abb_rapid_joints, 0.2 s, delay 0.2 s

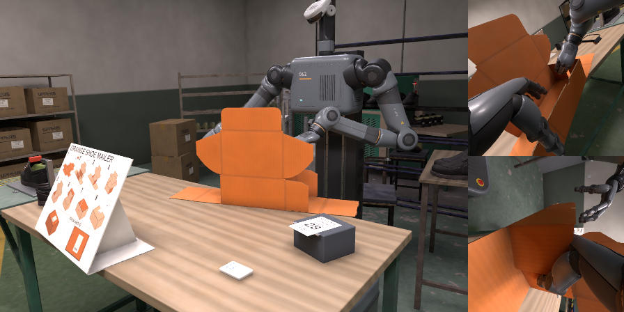R joints 10 41 -22 104 84 -57 -112, 547 -150 835, 63 28 -72, -41 91 0, 0, tips 15 26 123, 23 41 121, 6 44 123, -13 47 121. L joints -15 25 -45 139 -7 -67 28, 380 36 910, 10 -18 -98, -91 37 -16, 96, tips 17 13 122, 29 -106 123, 6 -107 125, -18 -107 121. Torso joints 694. Base. Camera 1584 755 1239, -75 -63 -21, -64 77 -4
T_ROB_R: MoveAbsJ [9.6,41.4,-22.1,104.2,83.6,-56.8,-111.9], vmax, fine, tool0;
T_ROB_R: g_MoveTo 0.3;
T_ROB_R: Set_thumb [15.2,25.6,123.2];
T_ROB_R: Set_index [23.0,40.9,121.2];
T_ROB_R: Set_middle [5.6,43.7,123.1];
T_ROB_R: Set_ring [-12.6,47.5,121.3];
T_ROB_L: MoveAbsJ [-14.9,24.6,-45.3,139.4,-7.2,-66.6,28.3], vmax, fine, tool0;
T_ROB_L: g_MoveTo 96.0;
T_ROB_L: Set_thumb [16.8,13.1,121.8];
T_ROB_L: Set_index [29.1,-106.0,123.4];
T_ROB_L: Set_middle [5.6,-107.1,124.7];
T_ROB_L: Set_ring [-18.0,-106.6,121.0];
Set_torso [693.5];
Set_base [0.0,0.0,0.0];

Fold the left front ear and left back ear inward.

T_ROB_R: MoveAbsJ [8.8,40.6,-22.0,103.1,84.3,-55.8,-114.8], vmax, fine, tool0;
T_ROB_R: g_MoveTo 0.0;
T_ROB_R: Set_thumb [17.4,33.9,121.4];
T_ROB_R: Set_index [22.9,41.5,121.1];
T_ROB_R: Set_middle [5.6,43.1,122.4];
T_ROB_R: Set_ring [-12.8,47.4,121.3];
T_ROB_L: MoveAbsJ [-14.0,25.8,-35.4,130.6,4.0,-60.9,28.8], vmax, fine, tool0;
T_ROB_L: Set_thumb [17.0,13.7,121.1];
T_ROB_L: Set_index [28.9,-105.9,124.0];
T_ROB_L: Set_ring [-18.1,-106.7,121.0];
Set_base [0.1,0.0,0.0];
